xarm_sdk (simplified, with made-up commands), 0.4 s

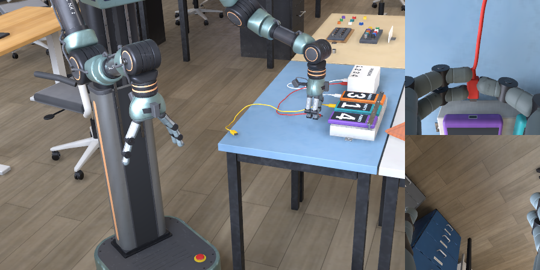R 545 -237 233, 0 0 -100, 0 100 0, 126, tips 0 -75 146, 12 74 147, -12 74 147. L 403 477 40, -1 -1 -100, -45 89 0, 6, tips 0 13 129, 12 -8 129, -12 -11 131. Base. Camera 1574 -771 839, -74 49 -45, 58 81 -7
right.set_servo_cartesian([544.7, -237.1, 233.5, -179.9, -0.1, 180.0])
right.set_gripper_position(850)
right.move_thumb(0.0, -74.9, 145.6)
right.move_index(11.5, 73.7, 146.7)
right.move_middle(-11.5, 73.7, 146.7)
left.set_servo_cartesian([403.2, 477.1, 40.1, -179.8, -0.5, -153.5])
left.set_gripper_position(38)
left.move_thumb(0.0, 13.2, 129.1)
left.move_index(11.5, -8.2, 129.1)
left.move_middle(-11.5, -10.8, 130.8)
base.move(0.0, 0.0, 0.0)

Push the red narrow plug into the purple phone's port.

right.set_servo_cartesian([544.7, -237.0, 233.5, -179.9, -0.1, 180.0])
right.move_index(11.5, 73.6, 146.8)
right.move_middle(-11.5, 73.6, 146.7)
left.set_servo_cartesian([410.0, 481.3, 39.3, -179.9, -0.1, -152.5])
left.set_gripper_position(0)
left.move_thumb(0.0, -3.2, 117.8)
left.move_index(11.5, 3.0, 122.6)
left.move_middle(-11.5, 5.2, 121.5)
base.move(0.1, 0.0, 0.0)
